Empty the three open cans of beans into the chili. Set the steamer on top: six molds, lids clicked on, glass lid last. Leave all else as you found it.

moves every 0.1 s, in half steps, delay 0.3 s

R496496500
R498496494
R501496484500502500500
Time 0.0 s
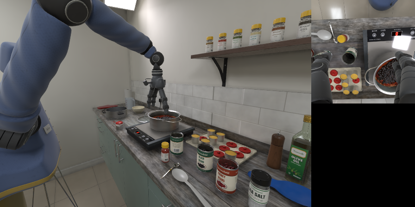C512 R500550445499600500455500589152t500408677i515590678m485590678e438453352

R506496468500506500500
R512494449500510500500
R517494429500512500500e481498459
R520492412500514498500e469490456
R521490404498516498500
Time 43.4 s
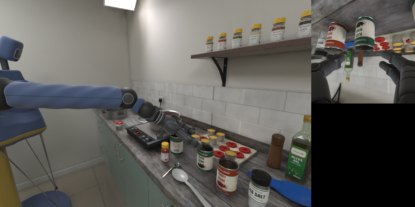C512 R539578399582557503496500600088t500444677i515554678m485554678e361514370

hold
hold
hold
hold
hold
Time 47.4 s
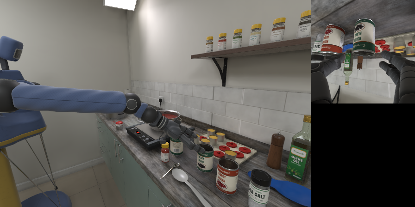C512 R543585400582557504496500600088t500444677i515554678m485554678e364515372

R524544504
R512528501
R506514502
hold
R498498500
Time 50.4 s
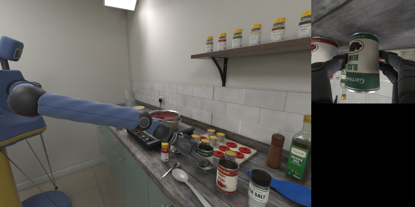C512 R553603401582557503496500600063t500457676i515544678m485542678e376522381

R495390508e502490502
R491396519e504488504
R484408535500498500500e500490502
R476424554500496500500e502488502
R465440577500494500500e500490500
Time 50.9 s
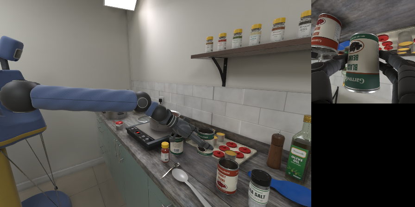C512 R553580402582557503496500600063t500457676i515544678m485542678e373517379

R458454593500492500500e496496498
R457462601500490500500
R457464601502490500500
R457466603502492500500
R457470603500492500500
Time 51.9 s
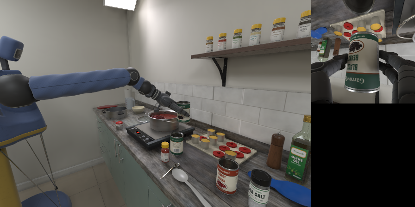C512 R535557447581557513483500599063t500457676i515544678m485542678e370512377

R464492609500490500500
R467492601500492500500
R472492586500494500500
R478492564500494500500
R483494543
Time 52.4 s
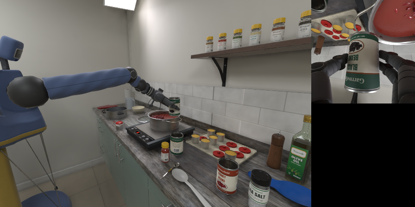C512 R526557477580557519476500597063t500457676i515544678m485542678e377514383

R489494519502498500500
R492494507
hold
hold
hold
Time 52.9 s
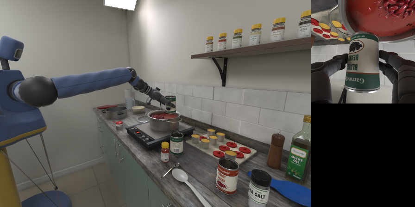C512 R522557489579557522473500596063t500457676i515544678m485542678e382514387

R496494500
hold
hold
hold
hold
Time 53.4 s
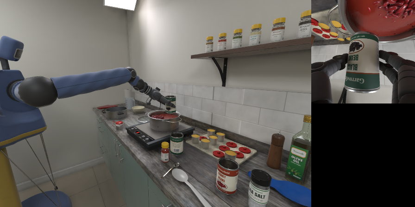C512 R522557490579557522473500596063t500457676i515544678m485542678e382514387

hold
hold
hold
hold
R496494498498500500500
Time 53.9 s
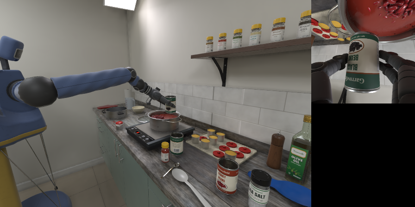C512 R522557489579557522473500596063t500457676i515544678m485542678e382514387

R496494498494496498500
R496492500490492497500
R496492498480484495500
R496492498470478494500
R500492498461472493500e509496509
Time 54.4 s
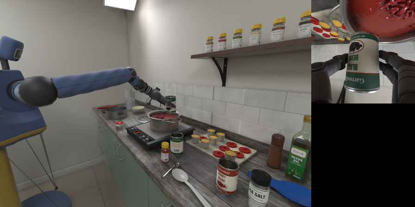C512 R522557489579558522471503596063t500457676i515544678m485542678e382514387

R504494498457468491500e509498509
R510494495455466491500
R512492493455466489500
R512492495455466487500
R514492495457466485500
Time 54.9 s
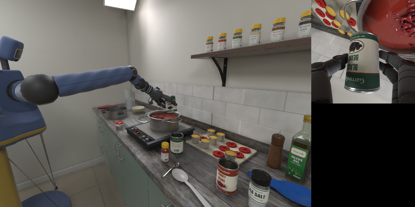C512 R523557489577560522450534580063t500457676i515544678m485542678e383513388

R514494497457466485500
R514494501457466483500
R512492505457468481500
R511494507456468479500
R509496511456468477500e504496506
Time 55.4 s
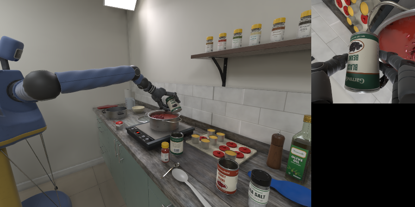C512 R528557488577560522437566540063t500457676i515544678m485542678e384509390

R507494512458470475500
R505496514460472471500
R501496516462474467500
R495496518461474465500
R491494519461476465500
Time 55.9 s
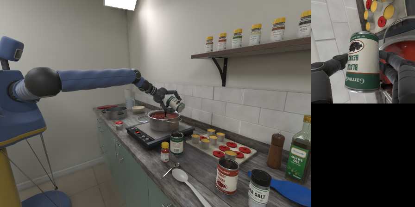C512 R532557491582553522447585492063t500457676i515544678m485542678e385506392

R487494519459480465500
R485494519459482463500e500490502
R483492519457482463500
R481490519457484463500
R477490520457488463500
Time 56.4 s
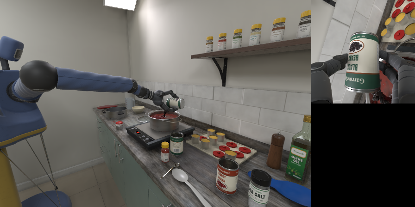C512 R532556496591535524480585451063t500457676i515544678m485542678e383500391

R475490520457490463500
R475488518457492463500
R475488518457494463500e517498519
R475490516459496465500
R479492512466498470500
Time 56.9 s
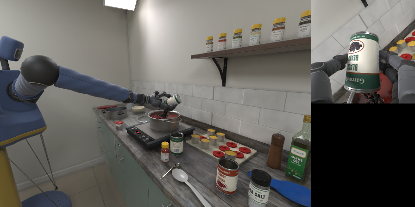C512 R527554501596514526513560421063t500457676i515544678m485542678e383495393

R484492507476498478500
R488486505485500485500
R492456501493500492500
R494436500
R496478498
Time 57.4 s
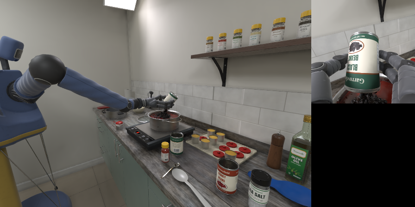C512 R522552505596498527526528408063t500457676i515544678m485542678e387494397

R496534500
R500514500e508516503
R500464500e491500491
R496480498e500502498
R492528499e517514515
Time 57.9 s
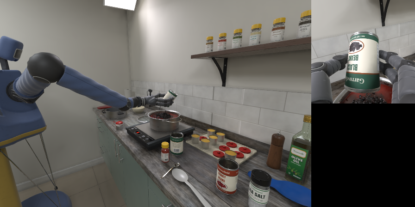C512 R522550505596497527527526407063t500457676i515544678m485542678e386492397

R498510500e508508505
R500464500e491496493
R496482498e500502500
R492536499e517520511
R498546500
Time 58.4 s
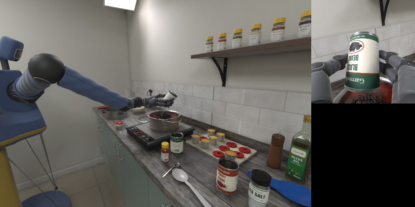C512 R522548505596497527527526407063t500457676i515544678m485542678e386493397

hold
hold
hold
hold
hold
